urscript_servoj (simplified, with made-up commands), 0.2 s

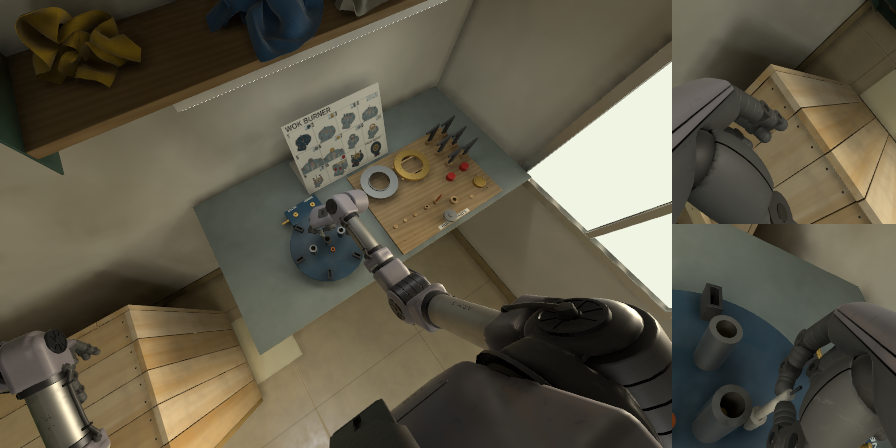R joints 14 -3 74 32 -71 -66, 498 -144 84, -1 3 -100, 49 87 2, 0, tips 15 37 108, 22 54 109, 5 45 63, -12 43 55, -28 40 51. L joints 12 37 99 23 -105 0, 410 524 292, -54 21 -81, -84 -13 52, 96, tips 15 12 123, 26 -105 124, 5 -106 125, -16 -106 122, -40 -102 103. Torso joints 786. Base. Camera 208 -29 943, 31 -19 -93, -53 -85 0
right: servoj([0.2465, -0.0586, 1.2903, 0.5526, -1.2372, -1.1468])
right: rq_move(255)
right: set_thumb([0.015, 0.037, 0.108])
right: set_index([0.022, 0.054, 0.109])
right: set_middle([0.005, 0.045, 0.063])
right: set_ring([-0.012, 0.043, 0.055])
right: set_little([-0.028, 0.040, 0.051])
left: servoj([0.2085, 0.6527, 1.7202, 0.4073, -1.8333, 0.0048])
left: rq_move(0)
left: set_thumb([0.015, 0.012, 0.123])
left: set_index([0.026, -0.105, 0.124])
left: set_middle([0.005, -0.106, 0.125])
left: set_ring([-0.016, -0.106, 0.122])
left: set_little([-0.040, -0.102, 0.103])
set_torso([0.786])
set_base([0.000, 0.000, 0.0000])

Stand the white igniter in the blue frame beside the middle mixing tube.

right: servoj([0.2486, -0.0582, 1.2709, 0.5559, -1.2218, -1.1565])
right: set_thumb([0.018, 0.044, 0.105])
right: set_index([0.021, 0.047, 0.105])
right: set_ring([-0.012, 0.042, 0.056])
left: servoj([0.2071, 0.6540, 1.7211, 0.4086, -1.8332, 0.0056])
